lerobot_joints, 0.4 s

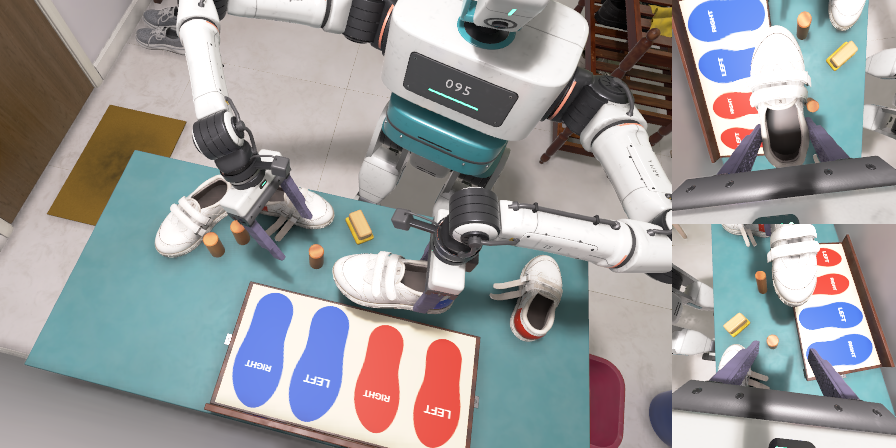R joints 117 51 -113 98 -54 66 129, 484 -166 186, 4 46 -89, 100 -4 2, 90. L joints 104 29 -87 98 99 -96 -4, 464 103 207, 8 0 -100, -96 -28 -8, 76. Torso joints 302. Base. Camera 743 40 961, -38 -16 -91, -47 88 3
{"right_j1.pos": 116.5, "right_j2.pos": 51.4, "right_j3.pos": -113.3, "right_j4.pos": 97.7, "right_j5.pos": -54.2, "right_j6.pos": 66.5, "right_j7.pos": 129.2, "right_grip.pos": 71, "left_j1.pos": 104.5, "left_j2.pos": 29.1, "left_j3.pos": -87.0, "left_j4.pos": 97.5, "left_j5.pos": 99.4, "left_j6.pos": -96.3, "left_j7.pos": -4.3, "left_grip.pos": 59, "t1.pos": 302.1, "forward.pos": 0.0, "left.pos": 0.0, "turn_left.pos": 0.0}

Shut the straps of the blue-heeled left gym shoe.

{"right_j1.pos": 122.6, "right_j2.pos": 60.3, "right_j3.pos": -121.3, "right_j4.pos": 113.5, "right_j5.pos": -70.0, "right_j6.pos": 74.2, "right_j7.pos": 128.4, "right_grip.pos": 71, "left_j1.pos": 104.1, "left_j2.pos": 36.6, "left_j3.pos": -82.7, "left_j4.pos": 106.8, "left_j5.pos": 103.0, "left_j6.pos": -100.9, "left_j7.pos": -39.1, "left_grip.pos": 52, "t1.pos": 302.6, "forward.pos": 0.0, "left.pos": 0.0, "turn_left.pos": 0.0}
